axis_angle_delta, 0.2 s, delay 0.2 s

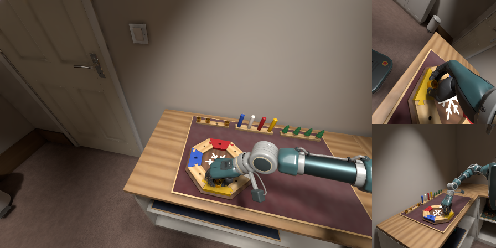R 380 -106 60, 2 -3 -100, 17 99 -3, 19, tips 15 28 124, 24 61 125, 5 63 125, -10 43 56, -22 42 51. Base. Camera 134 0 609, 72 4 -70, 5 -100 0

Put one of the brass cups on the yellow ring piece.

position: 0.1 0.0 0.7; rotation: -0.47 0.79 -0.40 0.1; gripper: 3.1; thumb: 0.0 -0.7 0.0; index: 0.0 0.9 0.0; middle: 0.0 0.8 0.0; ring: 0.0 -0.1 0.1; little: 0.0 -0.1 0.1
